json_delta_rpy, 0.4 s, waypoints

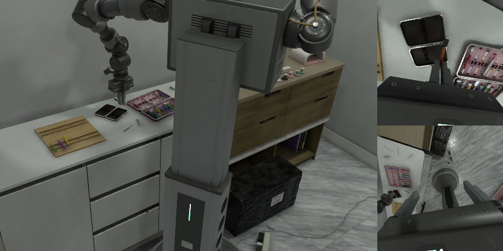R 456 14 1272, 0 0 -100, 0 -100 0, 110. L 283 565 834, 0 0 -100, 92 -38 0, 5. Base. Camera -1187 -377 1828, 78 31 -54, 41 -91 6

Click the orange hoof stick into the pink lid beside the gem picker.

{"right": {"position": {"x": 0.1, "y": -0.1, "z": 0.1}}, "left": {"position": {"x": 89.9, "y": -47.6, "z": -9.3}, "rotation": {"roll": 0.0, "pitch": 0.0, "yaw": 1.6}, "grip": 0.00}, "base": {"forward": 0.1, "left": 0.1, "turn_left": 0.0}}
